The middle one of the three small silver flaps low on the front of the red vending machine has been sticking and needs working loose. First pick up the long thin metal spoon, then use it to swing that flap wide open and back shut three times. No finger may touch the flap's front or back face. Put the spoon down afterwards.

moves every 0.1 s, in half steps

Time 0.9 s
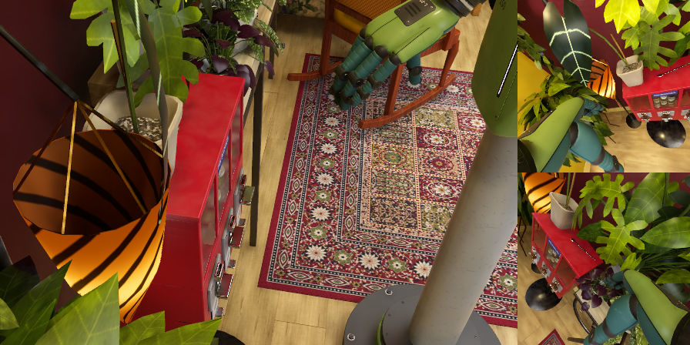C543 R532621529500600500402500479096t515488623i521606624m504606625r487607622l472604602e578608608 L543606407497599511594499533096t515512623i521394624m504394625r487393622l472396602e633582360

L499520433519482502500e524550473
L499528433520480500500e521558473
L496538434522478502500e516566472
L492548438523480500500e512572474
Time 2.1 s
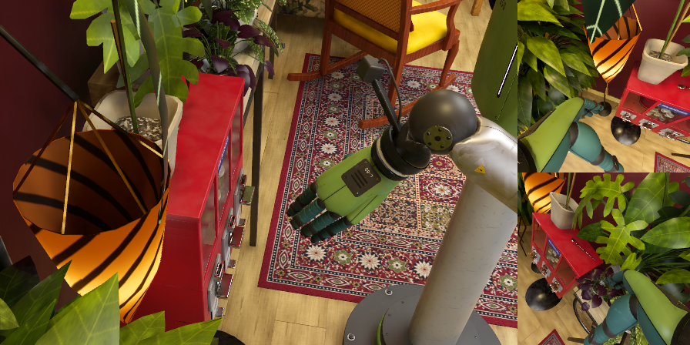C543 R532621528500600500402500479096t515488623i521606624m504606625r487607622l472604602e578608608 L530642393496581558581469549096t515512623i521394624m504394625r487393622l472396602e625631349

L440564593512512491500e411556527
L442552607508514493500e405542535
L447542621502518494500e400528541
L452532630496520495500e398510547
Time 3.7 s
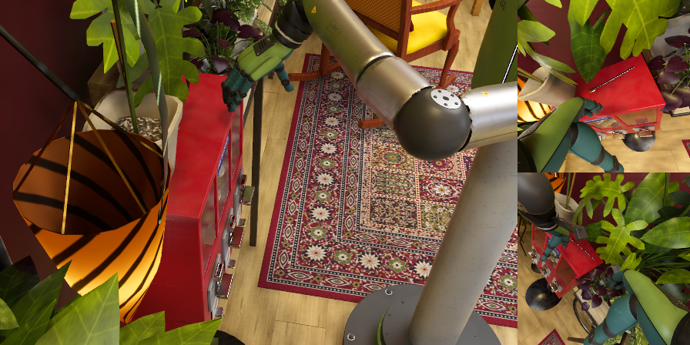C543 R532621529500600500402500479096t515488623i521606624m504606625r487607622l472604602e578608608 L506657475511599512597487520096t515512623i521394624m504394625r487393622l472396602e561613396

L493490522480504512500e489456540
L494492518484504511500e493462532
L495494514487502507500e495470526
L497494508489502507500e498480519
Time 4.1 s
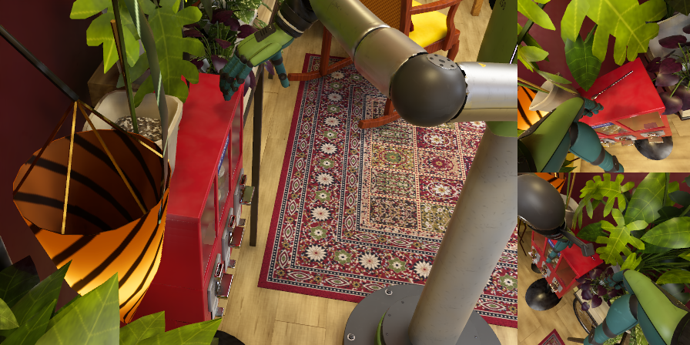C543 R532621529500600500402500479096t515488623i521606624m504606625r487607622l472604602e578608608 L504655479502600498598498519096t515512623i521394624m504394625r487393622l472396602e559605403

L498496503494500505500e500486510
hold
hold
L486506512498496499500
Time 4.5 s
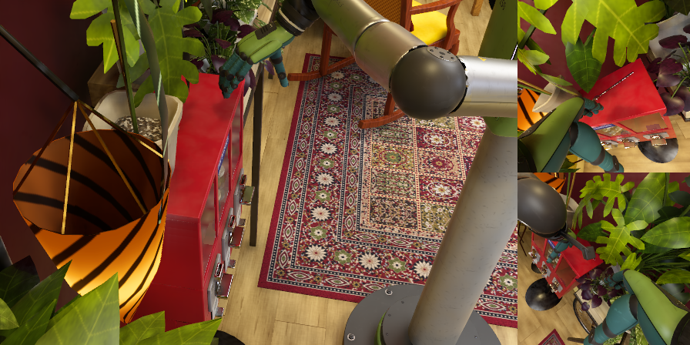C543 R532621529500600500402500479096t515488623i521606624m504606625r487607622l472604602e578608608 L504655479501600497598500519096t515512623i521394624m504394625r487393622l472396602e559603405

L472512524495492496500
L460520535494488495500
L452522539494484495500
L447524539494484495500
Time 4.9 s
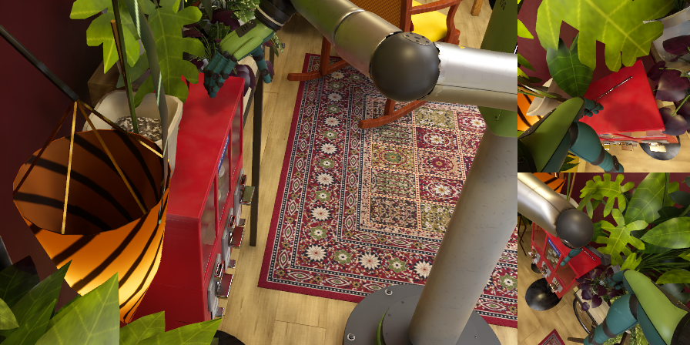C543 R532621528500600500402500479096t515488623i521606624m504606625r487607622l472604602e578608608 L494659487506600492596497529096t515512623i521394624m504394625r487393622l472396602e555605418

L445522538492484497500
L443518531494488498500
L440514525496490499500
L448512515e498512562
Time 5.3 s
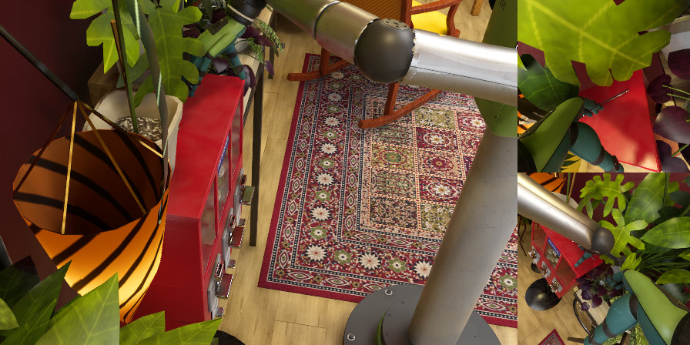C543 R532621529500600500402500479096t515488623i521606624m504606625r487607622l472604602e578608608 L482663493509599489593496537096t515512623i521394624m504394625r487393622l472396602e552610436

L460508509499498502500
L474502505499498502500
L483502502
L490502503
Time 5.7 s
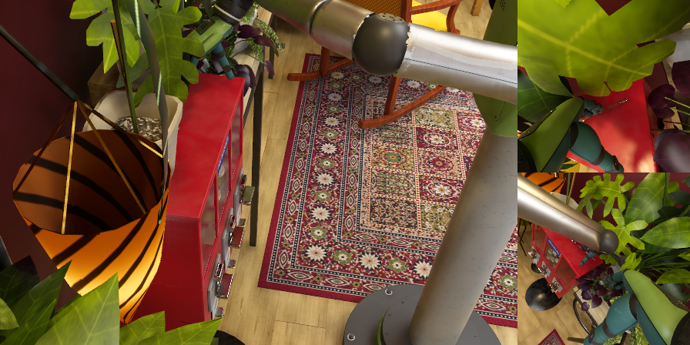C543 R532621529500600500402500479096t515488623i521606624m504606625r487607622l472604602e578608608 L477663494509599488592496538096t515512623i521394624m504394625r487393622l472396602e552611444

hold
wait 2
L498500499
L497502500
L496504499
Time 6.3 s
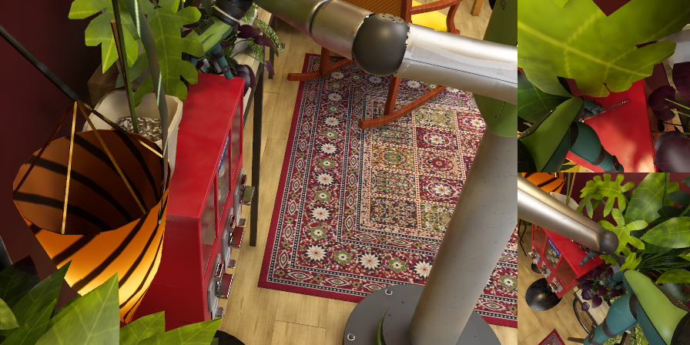C543 R532621529500600500402500479096t515488623i521606624m504606625r487607622l472604602e578608608 L476664494508599488592497538096t515512623i521394624m504394625r487393622l472396602e552611444

L496506499
L496506499m500499500e499514502
Le499516502
L497504500
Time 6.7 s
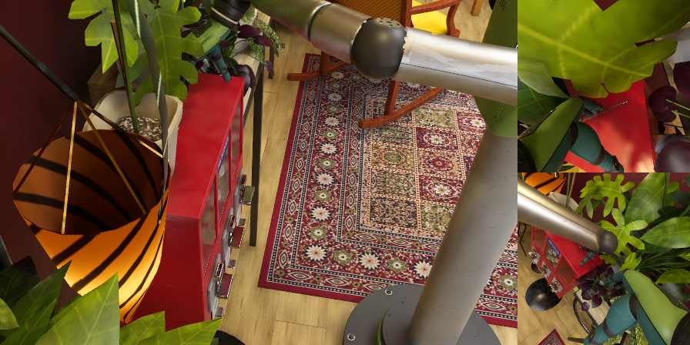C543 R532621529500600500402500479096t515488623i521606624m504606625r487607622l472604602e578608608 L475665494508599488592497538096t515512623i521394624m504393625r487393622l472396602e552614445

L500506500e497514500
L500506500e498516499
L500506500e498514499
L500506500e500510500
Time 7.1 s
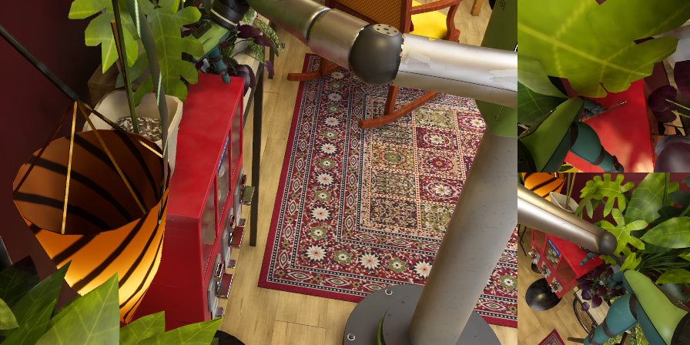C543 R532621528500600500402500479096t515488623i521606624m504606625r487607622l472604602e578608608 L475666494508599489592497538096t515512623i521394624m504393625r487393622l472396602e551617445

L500506500
L500506500
L500508500m500501500
L500500500
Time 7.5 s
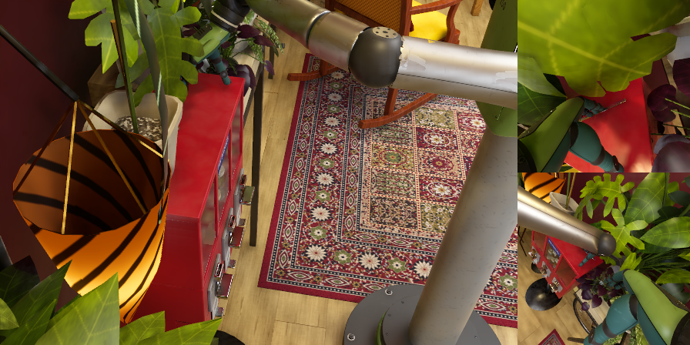C543 R532621529500600500402500479096t515488623i521606624m504606625r487607622l472604602e578608608 L475667494508599488592497538096t515512623i521394624m504393625r487393622l472396602e551617445

hold
hold
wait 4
L500504500
L500506500
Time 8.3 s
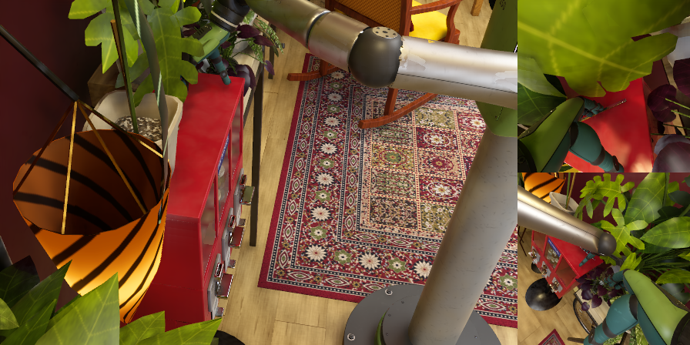C543 R532621529500600500402500479096t515488623i521606624m504606625r487607622l472604602e578608608 L475667494508599488592497538096t515512623i521394624m504394625r487393622l472396602e551617445

L503508500
L508506499501502498500
L514506498501506498500m501500501
L520504498501510498500
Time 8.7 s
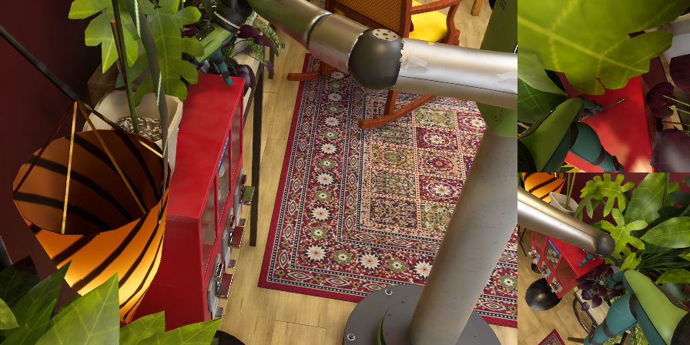C543 R532621529500600500402500479096t515488623i521606624m504606625r487607622l472604602e578608608 L477667494507599488593498536096t515512623i521394624m504391625r487393622l472396602e551617442

L526504495500514497500m500503501
L531504493500518497500m500505501
L533504493501524498500
L535504491502528497500m500505501
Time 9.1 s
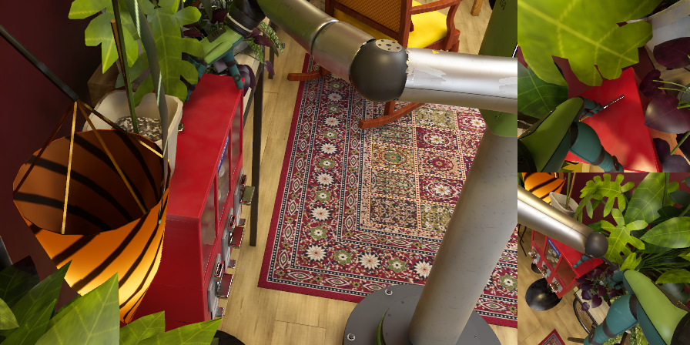C543 R532621529500600500402500479096t515488623i521606624m504606625r487607622l472604602e578608608 L482667493505599487597498523096t515512623i521394624m504392625r487393622l472396602e551617433

L533504490501530496500m500505501
L533502487500530497500m500502500
L531500486501532498500m500499500
L530502488501532498500
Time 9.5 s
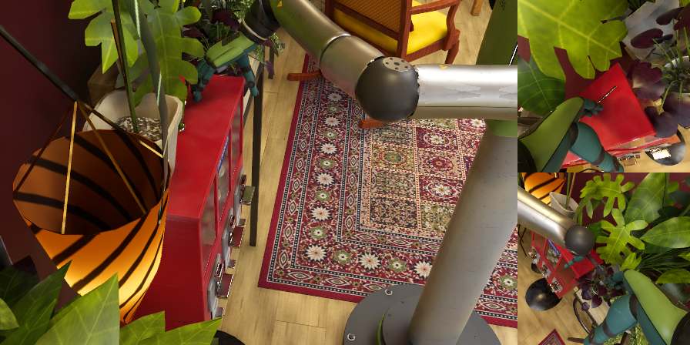C543 R532621529500600500402500479096t515488623i521606624m504606625r487607622l472604602e578608608 L489667491503599486600497504096t515512623i521394624m504396626r487393622l472396602e552617420

L528504486501530498500m500498500
L527506488500530500500
L527506488498528499500
L529506489500526497500
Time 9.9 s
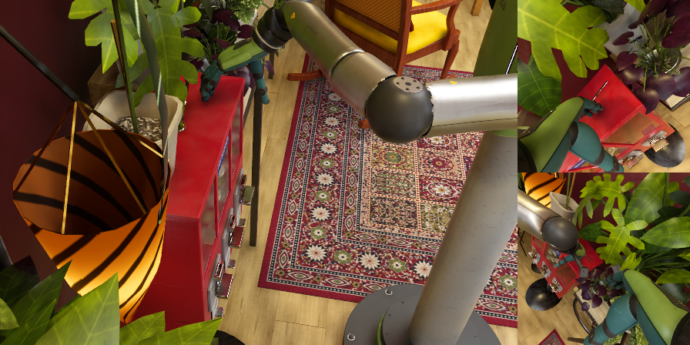C543 R532621528500600500402500479096t515488623i521606624m504606625r487607622l472604602e578608608 L495668488499599485597498478096t515512623i521394624m504391625r487393622l472396602e555619410

L525504491500520497500m501503500
L522504494500516497500m501504500
L517506498500512497500
L514506498501508498500m501503501
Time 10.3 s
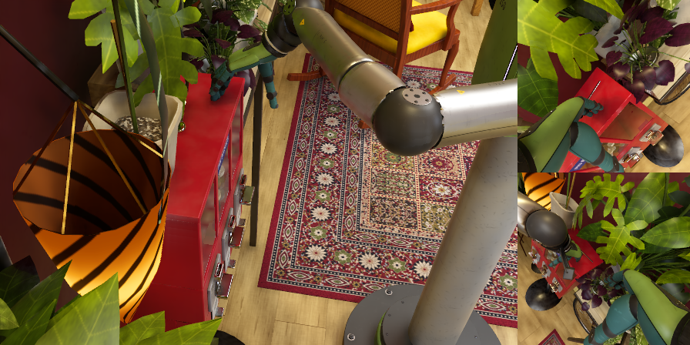C543 R532621529500600500402500479096t515488623i521606624m504606625r487607622l472604602e578608608 L500668487497599486594497465096t515512623i521394624m504392624r487393622l472396602e556619405

L508506499m501504501
L506506499
hold
L503506500
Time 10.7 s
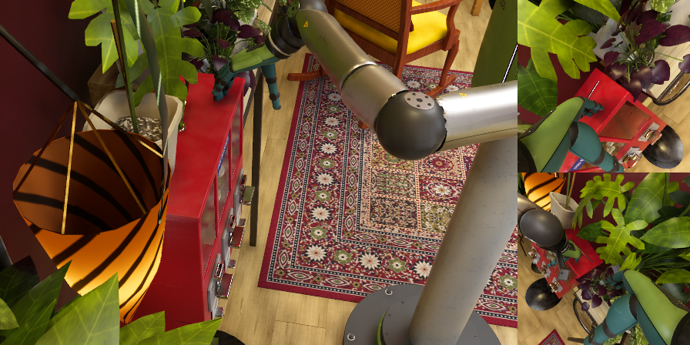C543 R532621529500600500402500479096t515488623i521606624m504606625r487607622l472604602e578608608 L501668486497599486593498464096t515512623i521394624m504392625r487393622l472396602e557620404

Li500501500m501505501
L500506500498500496500m501505502
hold
Lm501505502
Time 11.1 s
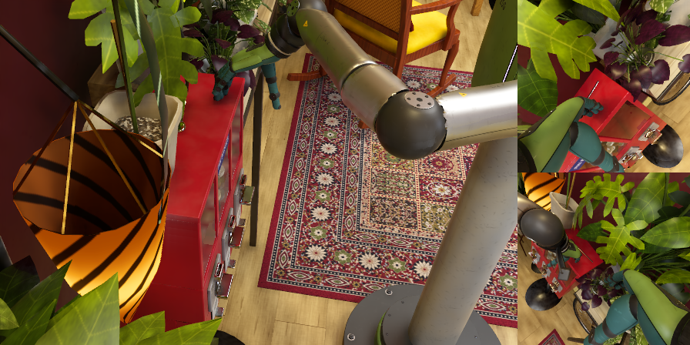C543 R532621529500600500402500479096t515488623i521606624m504606625r487607622l472604602e578608608 L501668486497599486593498464096t515512623i521394624m504393625r487393622l472396602e557619404

L503508500500500497500t500504499i501495499m500491499r499493498l498496498
Lt499512495i502487495m500486496r498486495l497496497
L500508500m501486496r498486494l497496497
Li501490495m501486495r499487493l498496497
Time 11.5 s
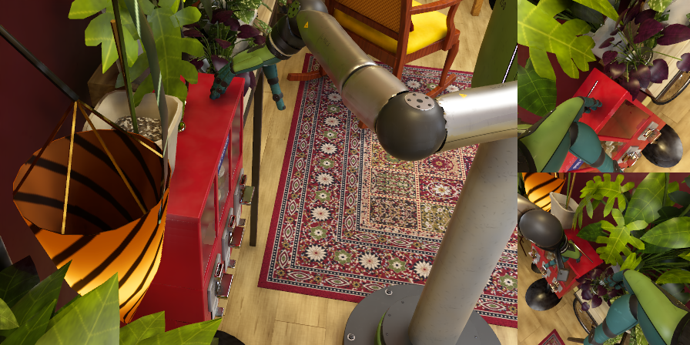C543 R532621528500600500402500479096t515488623i521606624m504606625r487607622l472604602e578608608 L501669486497599486593497463096t514521619i523384620m504380622r486380617l470394601e557620404

Li501491495m502486494
Li501492495m501488494
Lm500494498l499496497
Lm499500501l499496497
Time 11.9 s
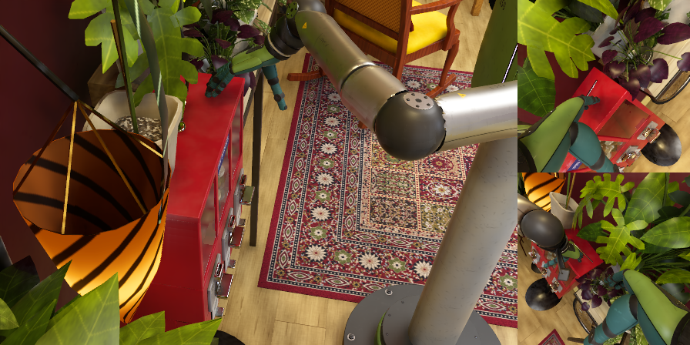C543 R532621529500600500402500479096t515488623i521606624m504606625r487607622l472604602e578608608 L501669486498599486593497464096t514524618i524374614m505365616r485373613l469392600e557620404

Lm499503502l499496497
Ll499496497
Ll499496497
Ll499496497
Ll499496497
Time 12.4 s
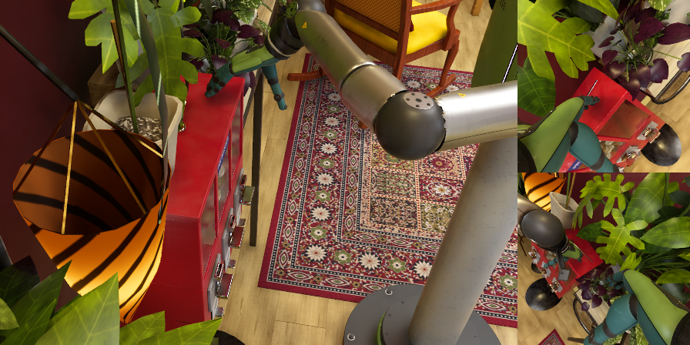C543 R532621529500600500402500479096t515488623i521606624m504606625r487607622l472604602e578608608 L501669486498599486593497464096t514524618i524374614m504368618r485373613l468389598e557620404

Ll499496497
L497498498504498501500
L492496494510496503500
L481496488518492506500
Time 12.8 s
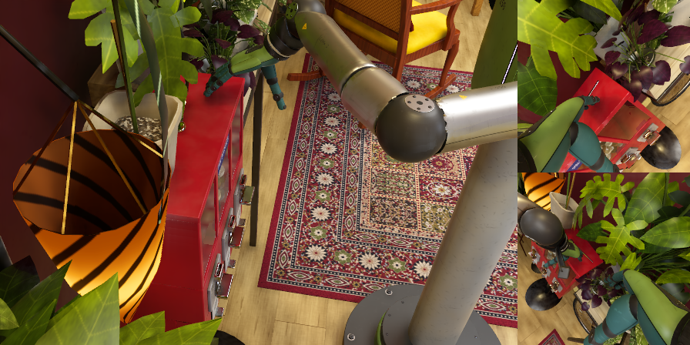C543 R532621529500600500402500479096t515488623i521606624m504606625r487607622l472604602e578608608 L500668486497599490594499465096t514524618i524374614m504368618r485373613l467385595e557621402

L474498482524490508500
L469502478527490508500
L464506477528490509500
L463510476528490509500
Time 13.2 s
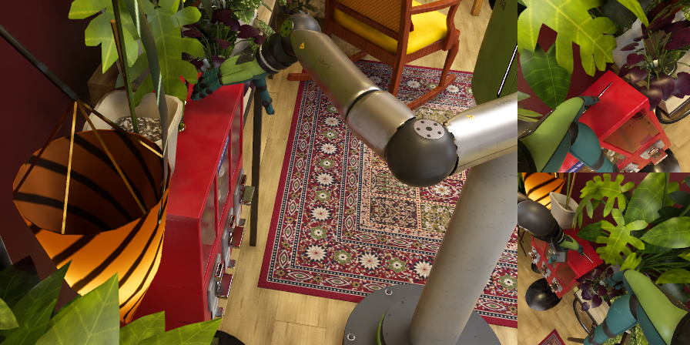C543 R532621528500600500402500479096t515488623i521606624m504606625r487607622l472604602e578608608 L494668483491599508596511473096t514524618i524374614m504368618r485373613l467385595e561626395

L464510477527490508500
L469510481522492507500
L475510486518494506500
L481512492510496503500
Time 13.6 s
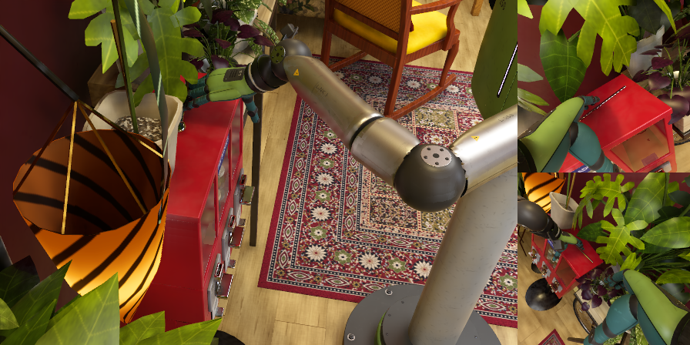C543 R532621529500600500402500479096t515488623i521606624m504606625r487607622l472604602e578608608 L487670480486596523596519481096t514524618i524374614m504368618r485373613l467385595e564632390

L485512496e499502502
L494512501
L502510501
L507508501
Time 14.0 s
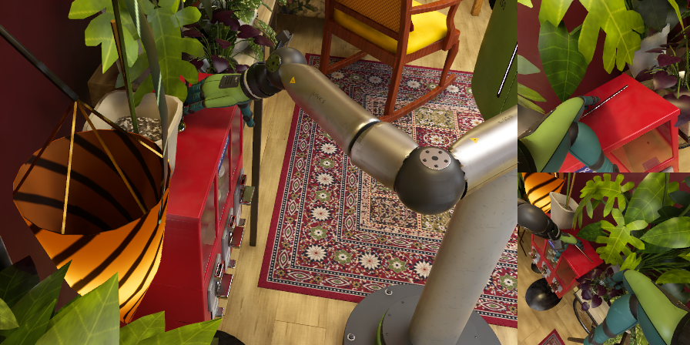C543 R532621529500600500402500479096t515488623i521606624m504606625r487607622l472604602e578608608 L485673479485595526596520483096t514524618i524374614m504368618r485373613l467385595e564633390

L513504500
L518502504
L519500508
L518500509
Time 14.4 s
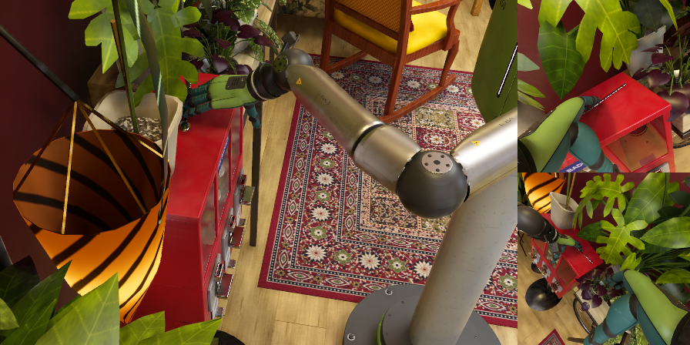C543 R532621528500600500402500479096t515488623i521606624m504606625r487607622l472604602e578608608 L488673480485595526596520483096t514524618i524374614m504368618r485373612l467385595e564634389

L518500509
L517500501500508500500
L516500492500520500500
L512500484500524500500
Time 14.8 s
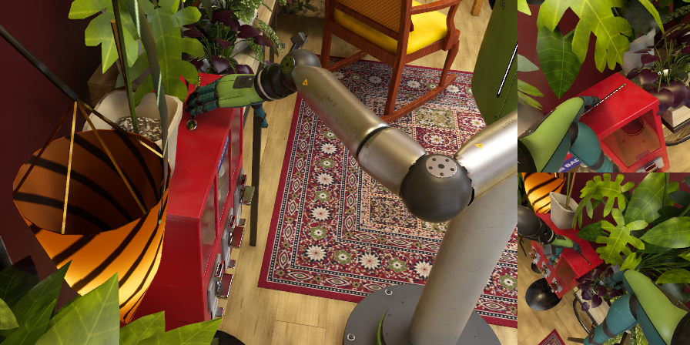C543 R532621529500600500402500479096t515488623i521606624m504606625r487607622l472604602e578608608 L492673480486595526595520476096t514524618i524374614m504368618r485373612l467385595e566634387

L511500483500524500500
L508500486500518500500
L505500491501512498500
L501500496501506498500
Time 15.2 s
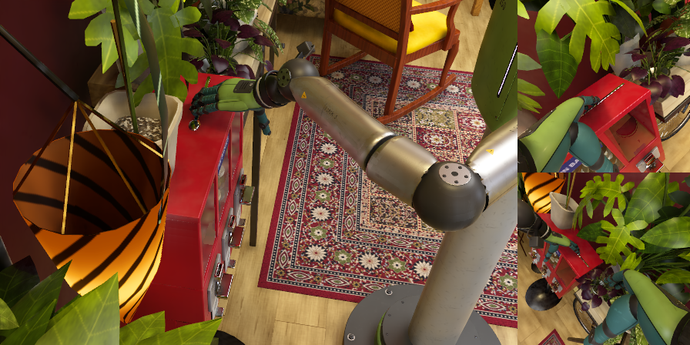C543 R532621528500600500402500479096t515488623i521606624m504606625r487607622l472604602e578608608 L494673477490595528591521464096t514524618i524374614m504368618r485373612l467385595e569633383

L501500498m500500501
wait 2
Lm499502501
hold
Lm499503501
hold
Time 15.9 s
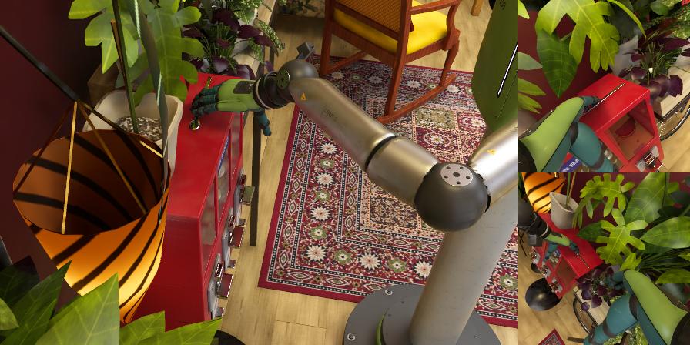C543 R532621529500600500402500479096t515488623i521606624m504606625r487607622l472604602e578608608 L494673477490595529590520463096t514524618i524374614m504368619r485373612l467385595e569633383

L500500500t501486506i498513508m500528507r502523509l504509507
L496496502498502499500t501480507i497528512m500533507r502529509l505516511
L495496504t501480505i498528509m500532505r501527507l504517510
L499506502499502494500t500486501r500518502
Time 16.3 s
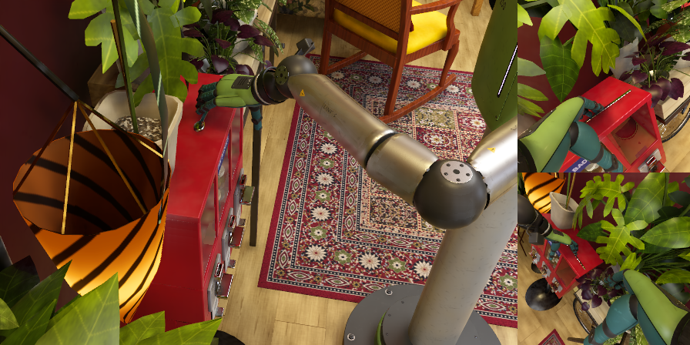C543 R532621529500600500402500479096t515488623i521606624m504606625r487607622l472604602e578608608 L493671478489595529590522462095t515506624i521397625m504393624r487397621l472400605e568632383

L503508500499502492500t500490500i500511500m500515501r500515501l501506503
L506508499497502490500t500492500i500512500m500514501r500514501l500507503
L504506501496502489500t500492500i500514500m500514501r500514501l500511502
L503506500496502489500t500492500i500513500m500513501r500514501l500511502
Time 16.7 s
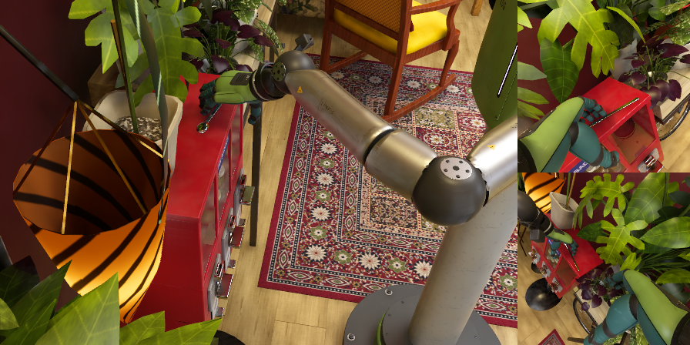C543 R532621529500600500402500479096t515488623i521606624m504606625r487607622l472604602e578608608 L493669478492596528590519460068t515493625i521414625m504406625r488408621l472411609e568631384

L503506500496502489500t500492499i500513500m500512500r500513500l500511500
L503506500496502489500t500492500i500512500m500512500r500512500l500511500
L503504500496502489500t500491500i500512500m499512500r500512500l500511500
L503504500496502489500t500490500i500511500m499512500r500512500l500511500
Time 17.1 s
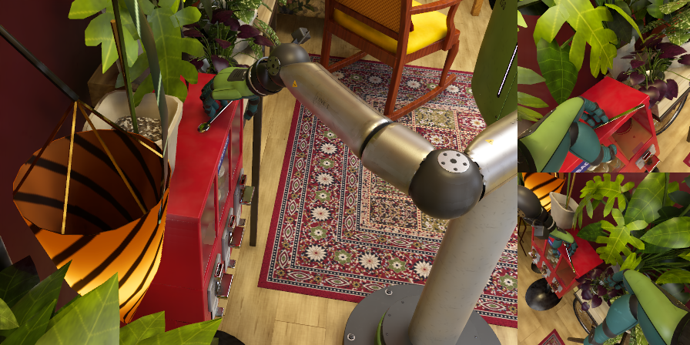C543 R532621529500600500402500479096t515488623i521606624m504606625r487607622l472604602e578608608 L493668478497596526590514458044t515483625i521430625m504419625r488421622l472426609e567629385

L504506498497502490500t500490500i500505500m500512500r500512500l500505500
L502506497497504490500t500490500i500503500m500512500r500512500l500505500
L502504494497508490500t500497500m500511500r500505500
L501504496495510491500t500496500m500505500r500505500
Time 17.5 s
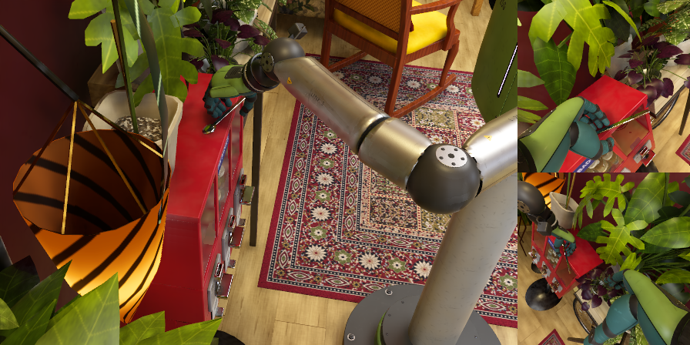C543 R532621529500600500402500479096t515488623i521606624m504606625r487607622l472604602e578608608 L494667477503597524589509454023t515472625i521436625m504433625r488432622l472434609e566628386

L501504496492510494500t500499500m500499500r500504500
L501504496491512495500t500494498i500504499m500500499
L499502494492514497500t501488496i499507498m500502499
L498502496494514495500t501487496i499507498m500504499
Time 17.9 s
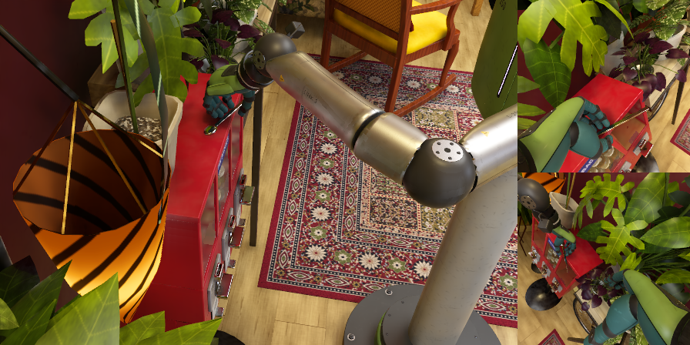C543 R532621529500600500402500479096t515488623i521606624m504606625r487607622l472604602e578608608 L494667476507598518584504446013t515466623i521440624m504435624r488436622l472434609e565627388

L498500496492514497500t501490497i500505498
L498500496492514497500t500495499i500502500
L498500496492514497500t499512504i500493502m500500501
L498500499491512498500r499499500
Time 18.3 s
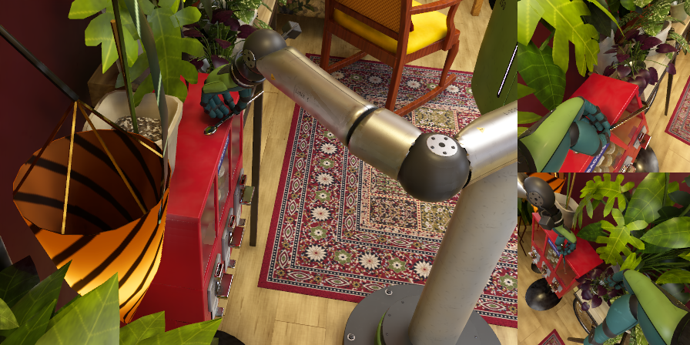C543 R532621528500600500402500479096t515488623i521606624m504606625r487607622l472604602e578608608 L494667475511599512578498437005t516459621i521442624m504437624r488437622l472434609e563627391

L498500499491512498500
L500500500491512498500m500499501
L498500499493512499500
L498502499494512501500
